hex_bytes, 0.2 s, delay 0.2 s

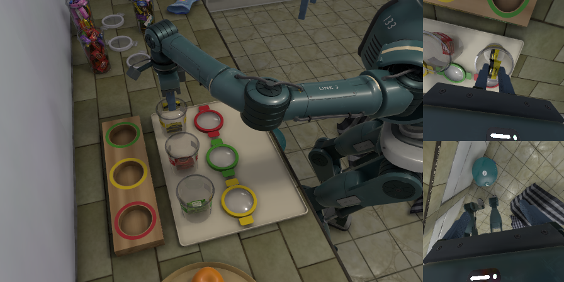R 321 578 1062, 0 100 0, 48 0 88, 110. L -113 648 678, 1 100 -1, -24 1 97, 22. Base. Camera 772, 0 77 64, 100 0 0

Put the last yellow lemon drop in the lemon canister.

800800800800800800000801806946800800800DEA800800800
